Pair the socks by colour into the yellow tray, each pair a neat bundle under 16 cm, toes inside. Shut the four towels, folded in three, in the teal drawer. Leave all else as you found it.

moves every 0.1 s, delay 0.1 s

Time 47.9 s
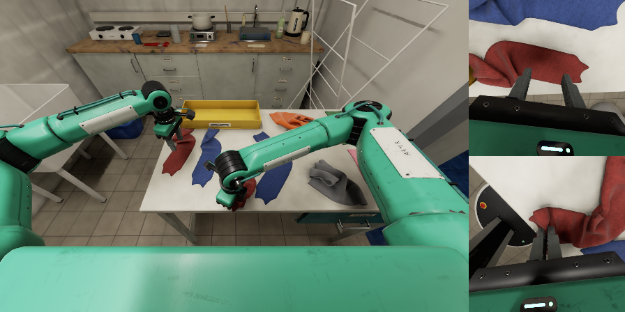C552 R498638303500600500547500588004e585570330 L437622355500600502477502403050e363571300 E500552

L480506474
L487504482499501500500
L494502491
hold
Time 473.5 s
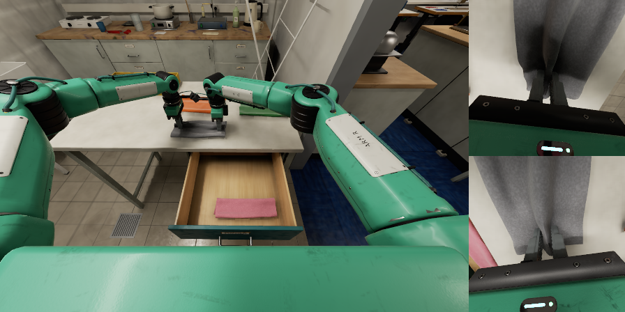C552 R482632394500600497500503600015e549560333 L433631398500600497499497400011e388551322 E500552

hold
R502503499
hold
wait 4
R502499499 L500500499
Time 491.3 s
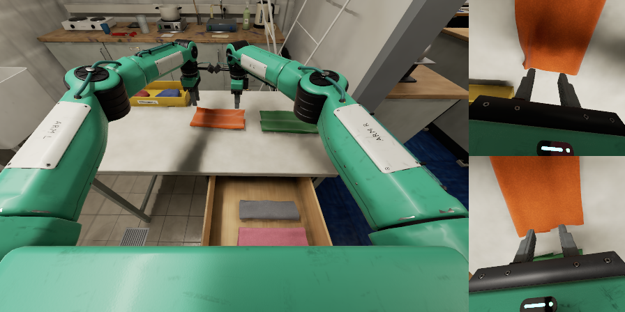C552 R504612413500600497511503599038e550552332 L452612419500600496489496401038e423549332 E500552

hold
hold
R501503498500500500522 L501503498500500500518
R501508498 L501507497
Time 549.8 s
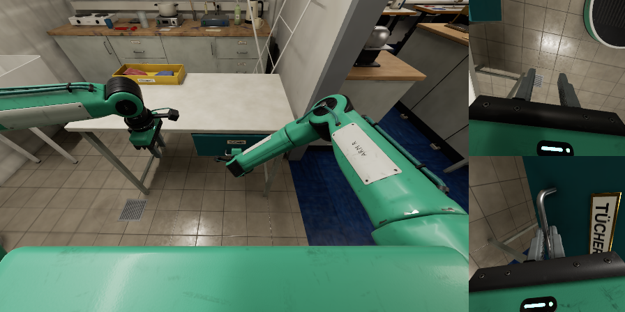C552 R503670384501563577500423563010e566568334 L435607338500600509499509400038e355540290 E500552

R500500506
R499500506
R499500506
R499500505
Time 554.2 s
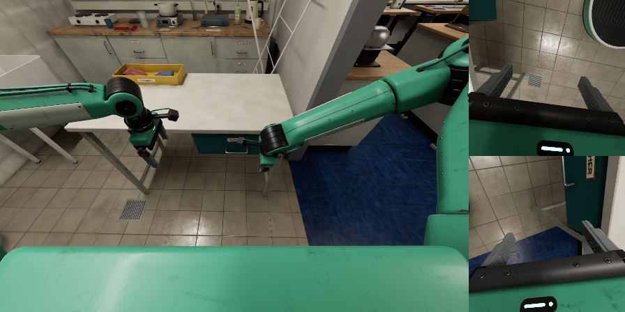C552 R531628347500592539501461592110e611530317 L435607338500600508499508400110e354541289 E500552

R530477481491500499500
R530477480490500499500
R529477480490501500500
R529477480491501500500
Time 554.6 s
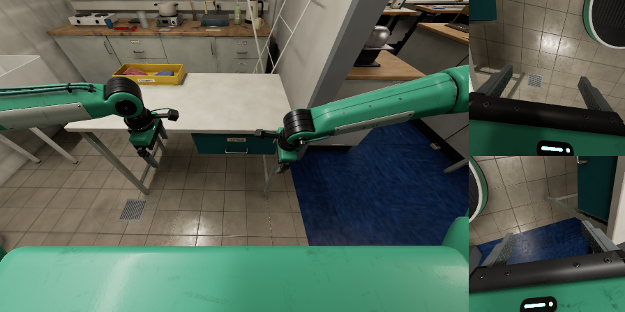C552 R544618339500597525502475597110e626526304 L435607338500600509499509400110e354541289 E500552

R529477481491500500500
R524481484492500500500
R517487489494500499500
R508493495
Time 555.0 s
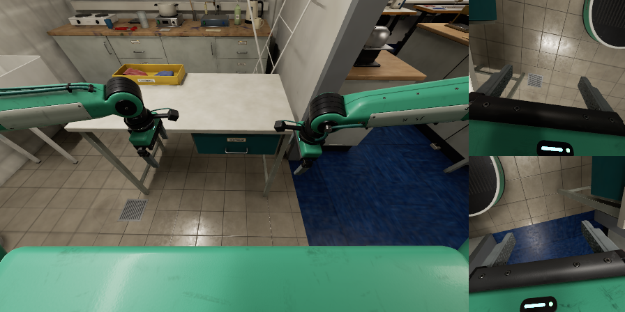C552 R554610332499599514501486599110e636525293 L434607338500600509499509400110e354541289 E500552

hold
hold
hold
hold
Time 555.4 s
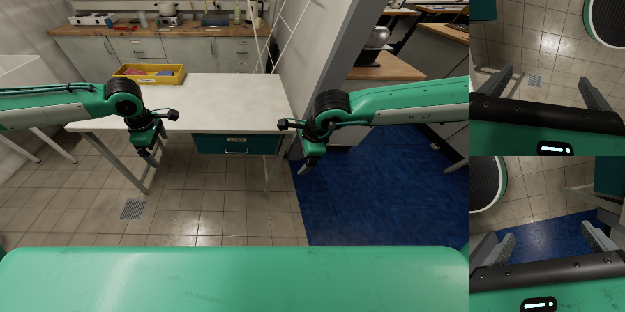C552 R555610332500599514501486599110e637525292 L435607338500600508499508400110e354541289 E500552

hold
hold
hold
hold
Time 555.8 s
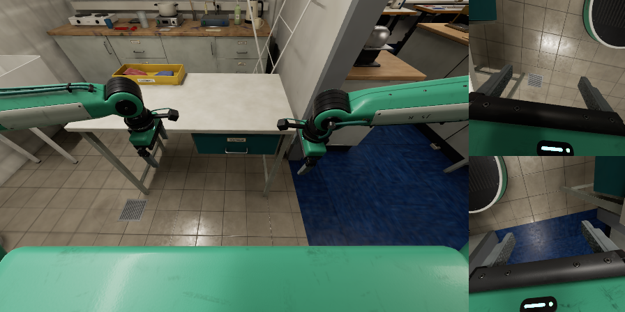C552 R555610332500599514501486599110e636525292 L435607338500600509499509400110e354541289 E500552

hold
hold
hold
hold
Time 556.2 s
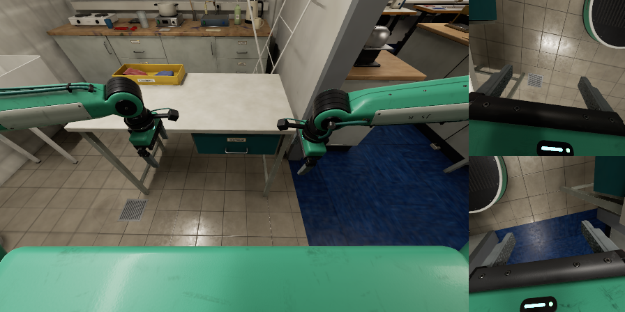C552 R555610332500599514501486599110e636525292 L435607338500600509499509400110e354541289 E500552

done
